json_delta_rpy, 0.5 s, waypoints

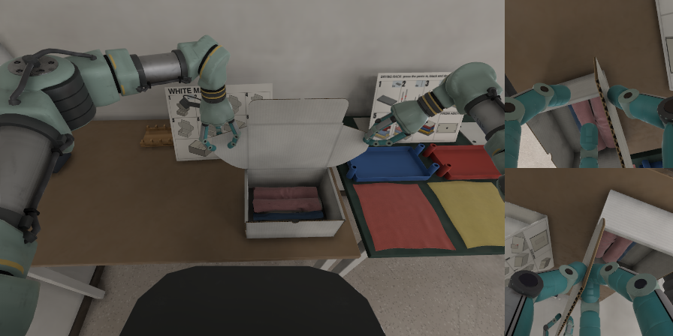R 604 -355 263, 12 57 -81, -98 20 0, 0, tips 0 -10 146, 5 3 146, -5 5 146. L 583 93 269, -1 0 -100, 98 22 -1, 40, tips 0 28 147, 24 -14 147, -24 -14 147. Base. Head 0 50. Camera 106 -2 723, 64 0 -77, 0 -100 0

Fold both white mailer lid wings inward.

{"right": {"position": {"x": -26.3, "y": 4.0, "z": 0.1}, "rotation": {"roll": 2.5, "pitch": -0.3, "yaw": -12.4}, "grip": 0.06, "thumb": {"thumb_x": 0.0, "thumb_y": 15.5, "thumb_z": -8.4}, "index": {"index_x": -19.2, "index_y": -10.5, "index_z": -14.0}, "middle": {"middle_x": 18.9, "middle_y": -12.4, "middle_z": -14.1}}, "left": {"position": {"x": -26.3, "y": -7.8, "z": 0.4}, "rotation": {"roll": 0.1, "pitch": -0.9, "yaw": 10.4}, "thumb": {"thumb_x": 0.0, "thumb_y": -0.1, "thumb_z": 0.7}, "index": {"index_x": -0.1, "index_y": 0.1, "index_z": 0.0}, "middle": {"middle_x": -0.2, "middle_y": 0.0, "middle_z": 0.1}}, "base": {"forward": 0.0, "left": 0.1, "turn_left": 0.0}}
